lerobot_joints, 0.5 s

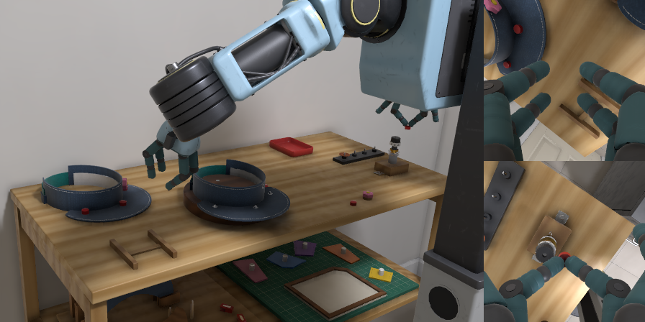R joints 1 32 7 111 19 -107 148, 416 -425 953, 10 -25 -96, -85 -53 4, 112, tips 19 -89 118, 19 70 126, -19 8 127, -19 -8 127. L joints -6 65 -19 122 37 -71 71, 420 342 925, 36 10 -93, -80 -49 -36, 27, tips 18 22 131, 19 -21 131, -19 -22 131, -19 22 131. Torso joints 815. Base. Camera -556 864 1365, 76 -56 -34, -57 -82 5
{"right_j1.pos": 0.5, "right_j2.pos": 31.9, "right_j3.pos": 7.1, "right_j4.pos": 111.2, "right_j5.pos": 19.0, "right_j6.pos": -106.7, "right_j7.pos": 148.0, "right_grip.pos": 100, "right_thumb_x.pos": 18.5, "right_thumb_y.pos": -88.6, "right_thumb_z.pos": 118.2, "right_index_x.pos": 18.6, "right_index_y.pos": 69.9, "right_index_z.pos": 126.4, "right_middle_x.pos": -18.6, "right_middle_y.pos": 8.4, "right_middle_z.pos": 127.0, "right_ring_x.pos": -18.6, "right_ring_y.pos": -7.8, "right_ring_z.pos": 126.8, "left_j1.pos": -5.9, "left_j2.pos": 65.2, "left_j3.pos": -18.7, "left_j4.pos": 122.1, "left_j5.pos": 37.3, "left_j6.pos": -71.2, "left_j7.pos": 71.3, "left_grip.pos": 24, "left_thumb_x.pos": 18.2, "left_thumb_y.pos": 21.7, "left_thumb_z.pos": 130.8, "left_index_x.pos": 18.6, "left_index_y.pos": -21.5, "left_index_z.pos": 130.7, "left_middle_x.pos": -18.6, "left_middle_y.pos": -22.1, "left_middle_z.pos": 131.3, "left_ring_x.pos": -18.6, "left_ring_y.pos": 21.8, "left_ring_z.pos": 131.4, "t1.pos": 815.1, "forward.pos": 0.0, "left.pos": 0.0, "turn_left.pos": 0.0}

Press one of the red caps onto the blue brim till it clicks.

{"right_j1.pos": 4.9, "right_j2.pos": 28.6, "right_j3.pos": -15.2, "right_j4.pos": 120.2, "right_j5.pos": 24.7, "right_j6.pos": -108.8, "right_j7.pos": 132.9, "right_grip.pos": 100, "right_thumb_x.pos": 18.5, "right_thumb_y.pos": -88.6, "right_thumb_z.pos": 118.2, "right_index_x.pos": 18.6, "right_index_y.pos": 70.2, "right_index_z.pos": 126.3, "right_middle_x.pos": -18.6, "right_middle_y.pos": -6.7, "right_middle_z.pos": 118.9, "right_ring_x.pos": -18.6, "right_ring_y.pos": 6.9, "right_ring_z.pos": 118.0, "left_j1.pos": -5.9, "left_j2.pos": 65.1, "left_j3.pos": -18.8, "left_j4.pos": 122.0, "left_j5.pos": 37.2, "left_j6.pos": -71.1, "left_j7.pos": 71.3, "left_grip.pos": 24, "left_thumb_x.pos": 18.1, "left_thumb_y.pos": 21.8, "left_thumb_z.pos": 130.8, "left_index_x.pos": 18.6, "left_index_y.pos": -21.6, "left_index_z.pos": 130.7, "left_middle_x.pos": -18.6, "left_middle_y.pos": -21.7, "left_middle_z.pos": 131.2, "left_ring_x.pos": -18.6, "left_ring_y.pos": 21.8, "left_ring_z.pos": 131.3, "t1.pos": 815.6, "forward.pos": 0.0, "left.pos": 0.1, "turn_left.pos": 0.0}
